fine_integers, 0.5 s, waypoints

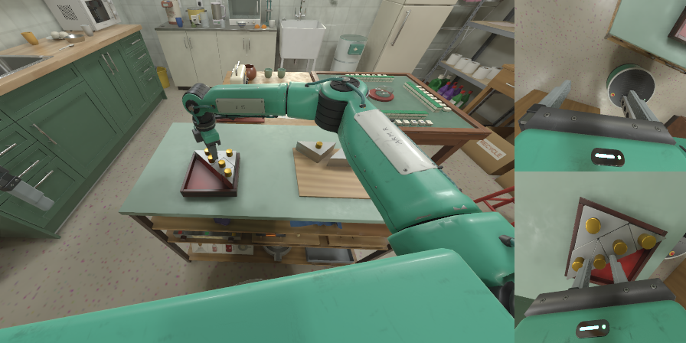R 625 83 104, 0 0 -100, -94 -35 0, 36. L 369 446 249, 0 0 -100, 0 -100 0, 110. Base. Camera 131 -9 554, 64 -10 -76, -15 -99 0
62548,8301,10431,-25799,17847,-7,3593,36938,44642,24872,31412,9,-37,11000,0,0,0

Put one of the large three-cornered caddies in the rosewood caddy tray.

61398,-10130,12455,-25805,17849,18,4793,36927,44553,24919,31431,9,-33,11000,-2,2,-1
